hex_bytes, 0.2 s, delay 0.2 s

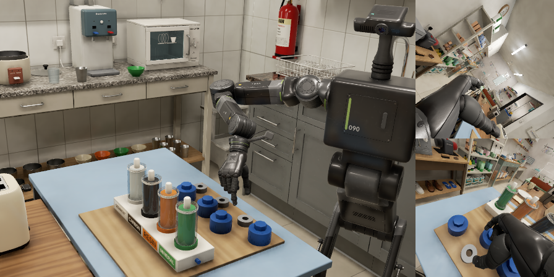R 131 679 1316, 21 97 -14, -52 -1 -85, 45, tips 15 5 124, 15 88 126, 6 44 74, -10 40 67, -21 39 60. L 497 373 958, -96 -16 22, 21 5 98, 96, tips 15 12 123, 21 -106 124, 4 -106 125, -13 -107 122, -28 -104 102. Base. Camera 1610, 1 35 94, 100 -4 0

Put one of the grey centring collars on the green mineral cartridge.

7D77EC8C58077FB7EC8688008008008008008008008008008008008008008008007FE7FC804800800800000800800800800800800800800800800800800800800800800800800
